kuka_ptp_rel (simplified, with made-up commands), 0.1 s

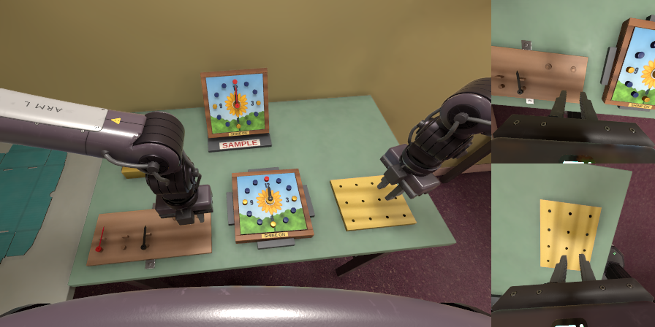R joints 104 73 -119 110 -74 -2 18, 408 -362 112, 0 0 -100, -95 -31 0, 23. L joints 100 36 -119 126 -66 -7 3, 342 125 96, 0 -1 -100, 12 -99 1, 25. Torso joints 760. Base. Head 0 56. Camera 126 -2 659, 56 0 -83, 0 -100 0

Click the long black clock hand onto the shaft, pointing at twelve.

L: PTP_REL {A1 0.73, A2 5.18, A3 -1.71, A4 2.39, A5 -0.27, A6 -1.54, A7 -2.90}
